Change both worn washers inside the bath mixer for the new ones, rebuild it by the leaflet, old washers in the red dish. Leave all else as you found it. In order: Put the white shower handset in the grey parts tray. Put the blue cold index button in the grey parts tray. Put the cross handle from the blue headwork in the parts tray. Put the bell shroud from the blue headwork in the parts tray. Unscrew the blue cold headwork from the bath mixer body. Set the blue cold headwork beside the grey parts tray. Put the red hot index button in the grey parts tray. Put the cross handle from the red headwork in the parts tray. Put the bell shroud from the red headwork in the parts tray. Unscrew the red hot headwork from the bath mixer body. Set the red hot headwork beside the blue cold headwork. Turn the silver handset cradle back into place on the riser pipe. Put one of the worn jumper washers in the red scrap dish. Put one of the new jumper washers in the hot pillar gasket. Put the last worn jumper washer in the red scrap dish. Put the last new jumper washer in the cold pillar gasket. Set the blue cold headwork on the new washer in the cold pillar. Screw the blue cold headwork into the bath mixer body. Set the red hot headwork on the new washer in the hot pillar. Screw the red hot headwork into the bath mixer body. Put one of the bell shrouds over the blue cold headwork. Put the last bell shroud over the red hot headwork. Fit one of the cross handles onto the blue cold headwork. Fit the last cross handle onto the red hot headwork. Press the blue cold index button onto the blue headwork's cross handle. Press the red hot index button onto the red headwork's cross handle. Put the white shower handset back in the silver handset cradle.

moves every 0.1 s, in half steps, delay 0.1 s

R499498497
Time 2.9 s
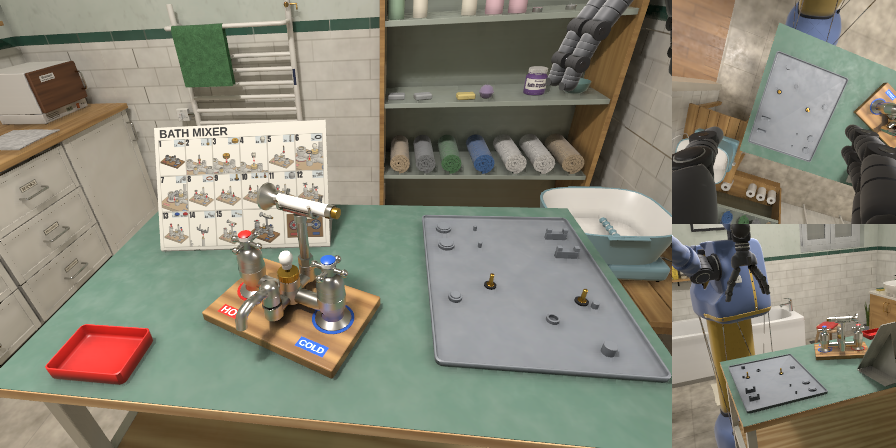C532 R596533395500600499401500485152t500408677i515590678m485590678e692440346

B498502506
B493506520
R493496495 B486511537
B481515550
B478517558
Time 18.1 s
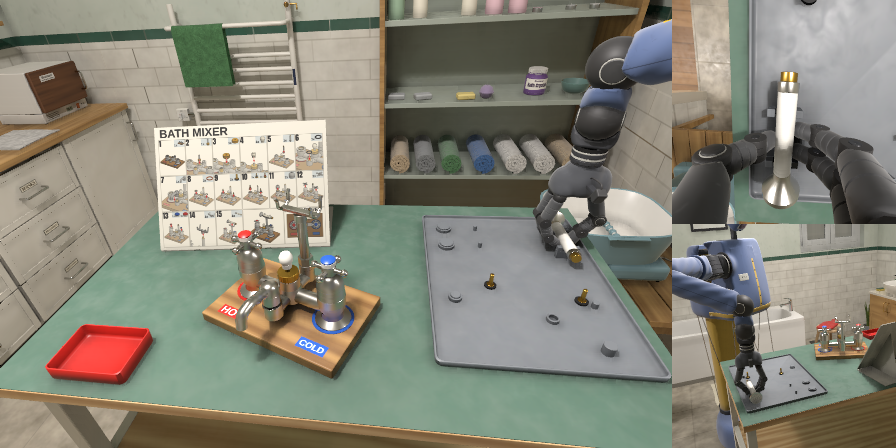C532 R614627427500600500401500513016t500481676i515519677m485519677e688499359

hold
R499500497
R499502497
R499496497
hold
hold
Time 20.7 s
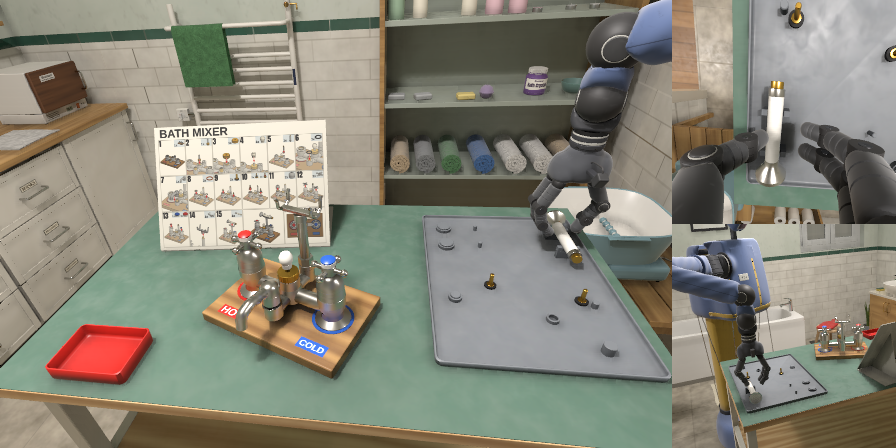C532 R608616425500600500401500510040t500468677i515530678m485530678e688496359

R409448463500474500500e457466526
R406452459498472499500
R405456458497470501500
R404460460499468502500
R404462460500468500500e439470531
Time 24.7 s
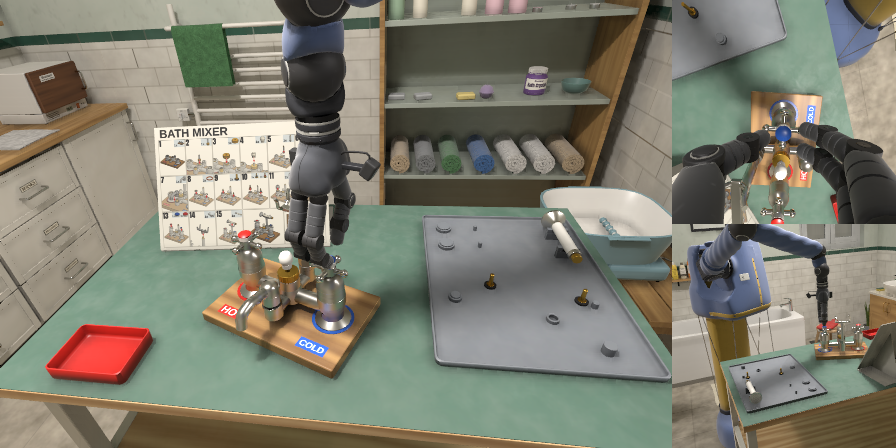C532 R487589376500600500451500413033t500472677i515528678m485527678e589463383

R500506500t500501500i500498500m500499500
R500508500
R498508499i500498500
R498508499
R499508497
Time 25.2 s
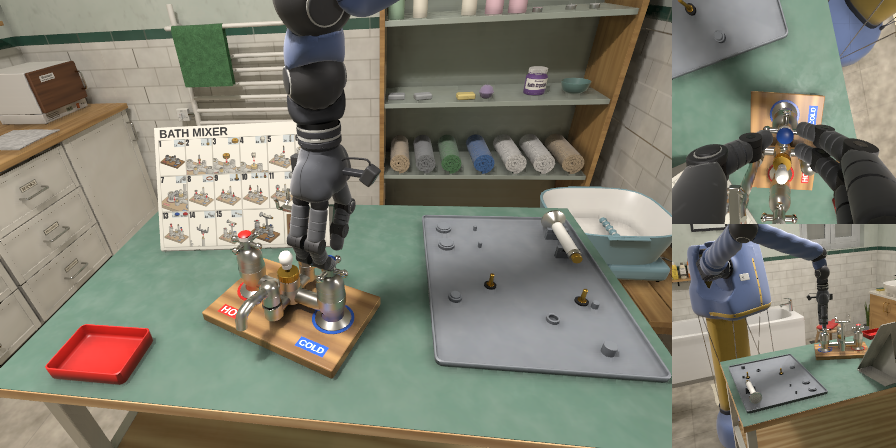C532 R487591376500600500451500413029t500474677i515525678m485525678e589465384

R499508497
R499506497
R499506497
R499504497
R499502497
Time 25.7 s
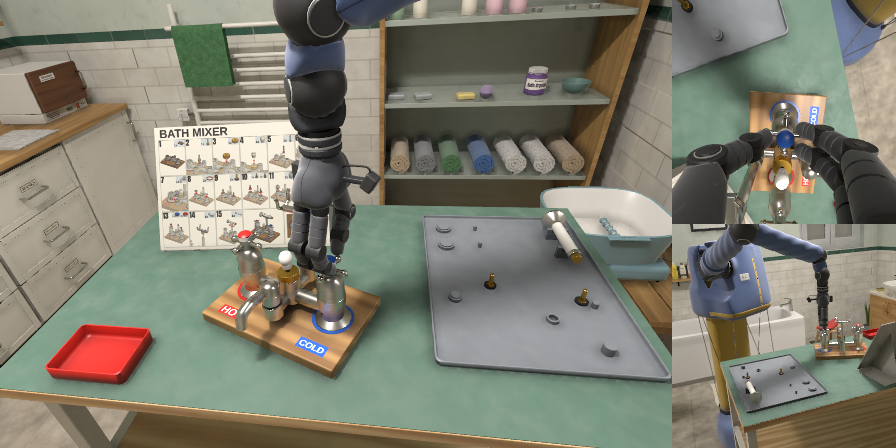C532 R488594376500600500451500413028t500474677i515525678m485525678e589466384

R499502497
R499504497
R499504497
R499504497
R499498497
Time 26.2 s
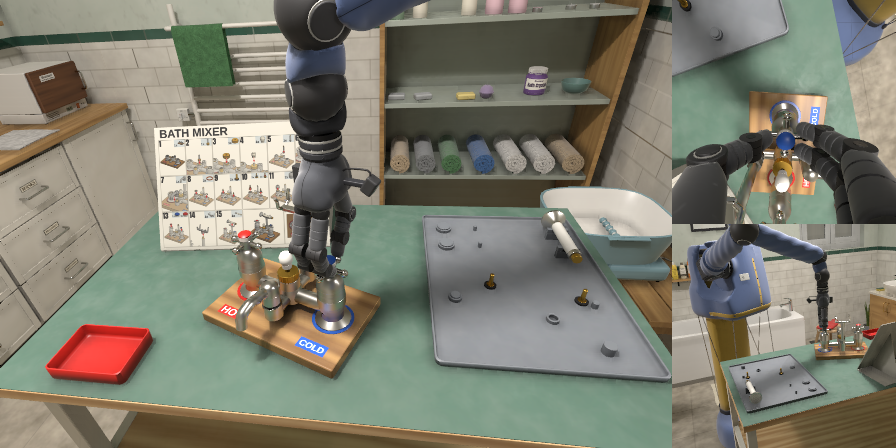C532 R488595376500600500451500413028t500474677i515525678m485525678e588467385

hold
hold
hold
hold
hold
R498498496t500505500i500496500m500495500
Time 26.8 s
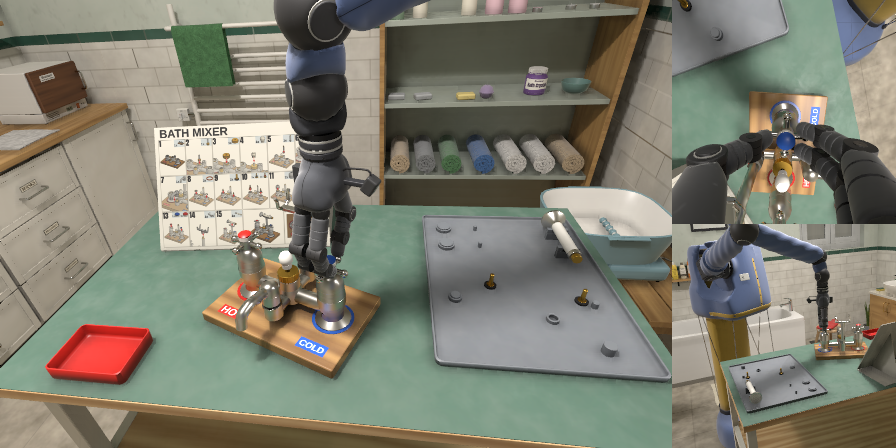C532 R488595376500600500451500413028t500474677i515525678m485525678e589467385

Ri500495500
R497498498t500506500i500495500m500494500
Rt500507499i500495500m500494500
Rt500506500i500495500m500494500
Rt500504499i500498499m500498499
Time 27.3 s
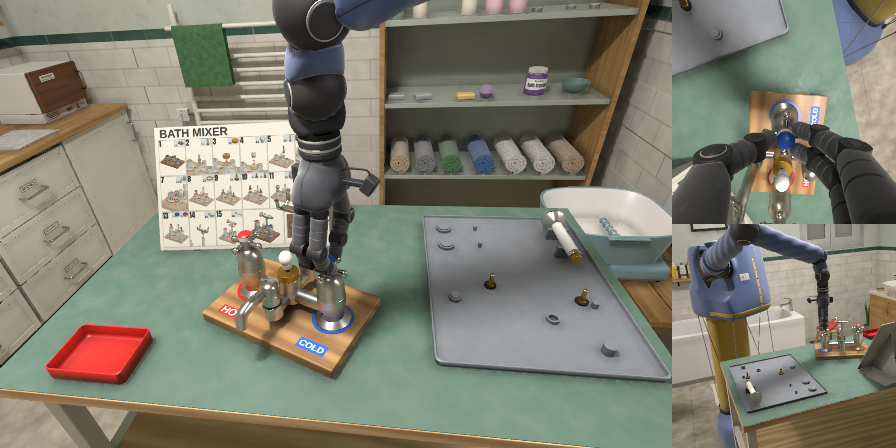C532 R487595377500600500451500413017t500480677i515519678m485519679e588467385

Rt500508496i500496498m500494497
Rt500513493i500492496m500490495
R498498496t500514494m500489496
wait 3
Rm500489496
R498492496
R498484496
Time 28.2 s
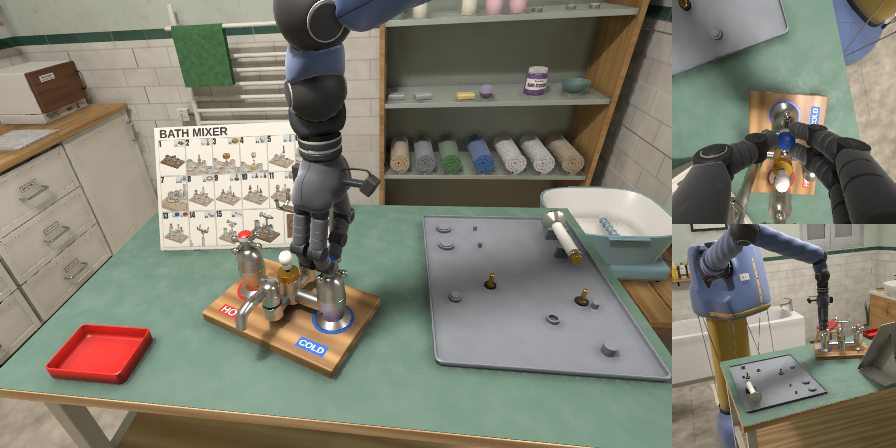C532 R487595377500600500451500413013t500481676i515516677m485518678e588467385

R501470496
R508460496
R534458497
R566460497
R592474498500498500500e594486495
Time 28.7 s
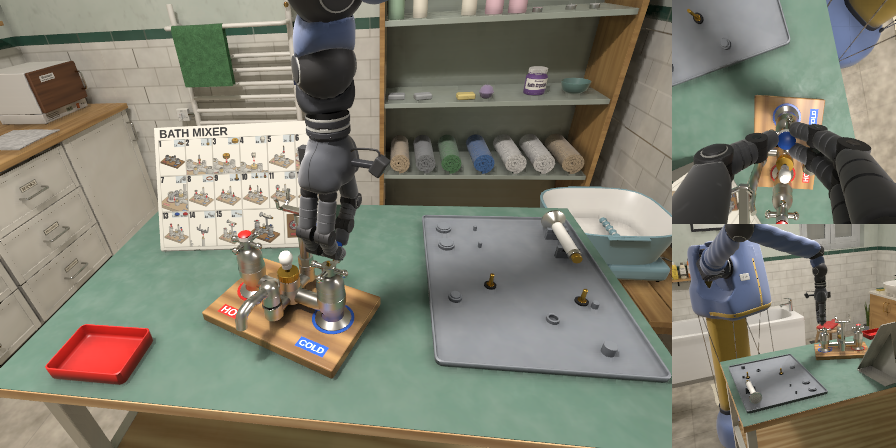C532 R493587376500600500451500413013t500482676i515516677m485518678e593463383

R604492497500496500500e602494493
R605506495500496500500e605504493
R606512495498496499500
R604516497499496497500
R604522497499494497500
